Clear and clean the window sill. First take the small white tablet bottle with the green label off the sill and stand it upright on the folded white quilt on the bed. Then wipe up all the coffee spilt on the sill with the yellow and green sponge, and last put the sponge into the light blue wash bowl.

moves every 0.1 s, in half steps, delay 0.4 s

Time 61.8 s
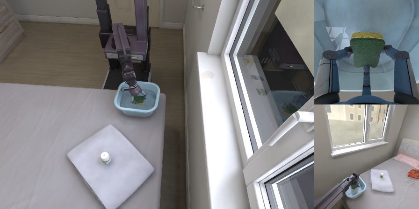C552 R472776475518598501553489584058t500463647i532519647m468519647e455715498

Rt500501500i498499500m501499500
Rt500492500i506503500m494503500
Rt500485500i512506500m488507500
Rt500486499i512506499m488507499
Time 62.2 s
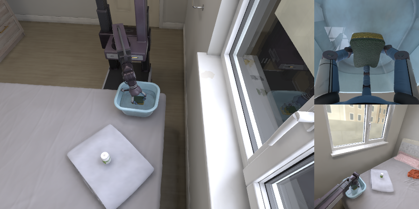C552 R472777475518598501553489584058t500463647i532519647m468519647e455716498

Rt500490499i510505499m491506499
Rt500496499i505503499m496502499
Rt500499500i501501500
Rt500501500
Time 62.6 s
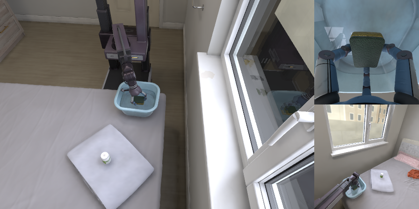C552 R472777475518598501553489584078t500453647i540523647m460523647e455716498

hold
hold
R500498500
R500490500e499490498
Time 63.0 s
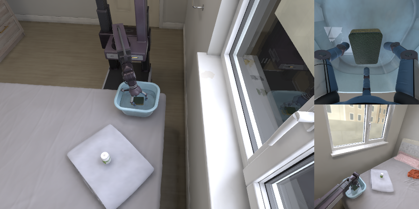C552 R472777475518598501553489584091t500446646i546527647m454527646e455716498

R500474500e499474498
R500456500e499458498
R500438500e496446498
R500430500e494442499
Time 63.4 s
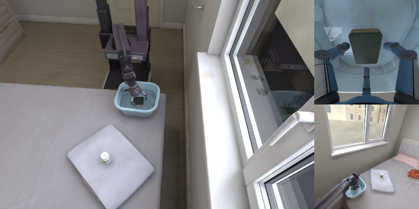C552 R472777475518598501553489584090t500447646i546527647m454526646e455716498

R500428500e496442498
R500430500e497442499
R500430500e499442498
R500430500e499442498
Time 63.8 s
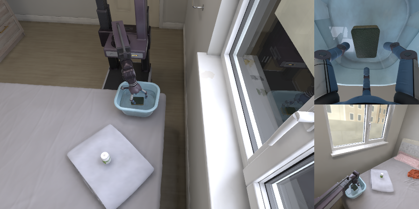C552 R472770475518598501553489584090t500447646i546527647m454526646e455711498

R500430500e499442498
R500432500e499442498
R500440500e502442499
R500456500e503454498
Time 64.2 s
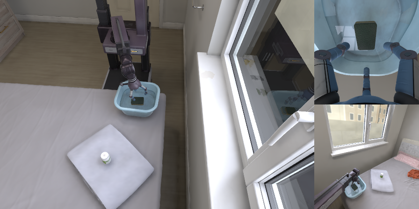C552 R472761475519598501553489584090t500447646i546527647m454526646e454701498

R500474500
hold
hold
hold
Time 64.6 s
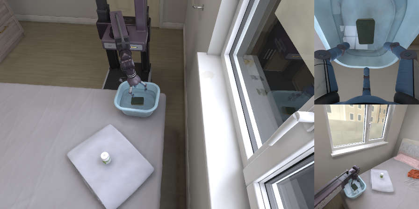C552 R472750475519598501553489584090t500447646i546527647m454526646e455691498

hold
hold
hold
hold
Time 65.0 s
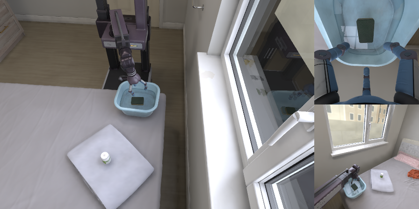C552 R472748475518598501553489584090t500447646i546527647m454526646e455687498

hold
hold
hold
hold
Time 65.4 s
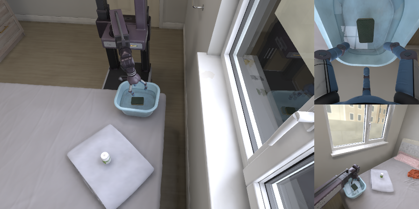C552 R472748475518598501553489584090t500447646i546527647m454526646e455687498

hold
hold
hold
hold
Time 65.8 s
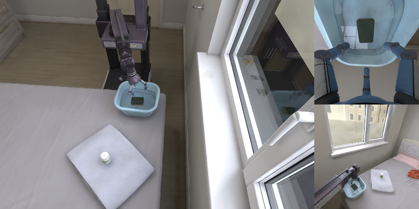C552 R472748475518598501553489584090t500447646i546527647m454526646e455687498

hold
hold
hold
hold
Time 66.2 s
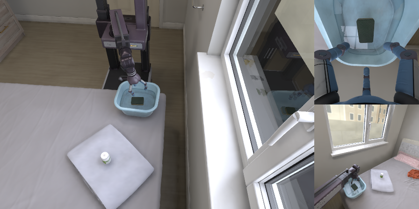C552 R472748475518598501553489584090t500447646i546527647m454526646e455687498

done
